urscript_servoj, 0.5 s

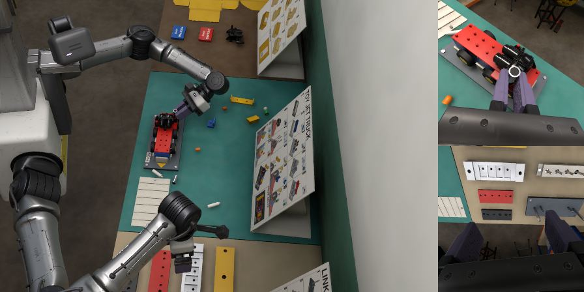R joints 140 78 -121 116 106 -102 37, 391 -429 1075, 0 0 -100, 0 -100 0, 94. L joints 74 38 -84 82 132 -111 70, 457 191 895, -82 -26 -51, -30 95 0, 12. Torso joints 247. Base. Camera 333 -1005 2194, 14 62 -78, 99 -16 5
servoj([2.4402, 1.3632, -2.1181, 2.0265, 1.8535, -1.7747, 0.6437]) # right
rq_move(0) # right
servoj([1.2903, 0.6551, -1.4619, 1.4229, 2.3040, -1.9423, 1.2161]) # left
rq_move(223) # left
set_torso([0.247])
set_base([0.000, 0.000, 0.0000])

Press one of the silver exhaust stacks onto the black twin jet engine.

servoj([2.4397, 1.3630, -2.1185, 2.0267, 1.8531, -1.7739, 0.6439]) # right
servoj([1.2784, 0.6511, -1.4647, 1.4142, 2.2921, -1.9382, 1.2042]) # left
rq_move(255) # left
set_base([0.000, 0.000, 0.0001])
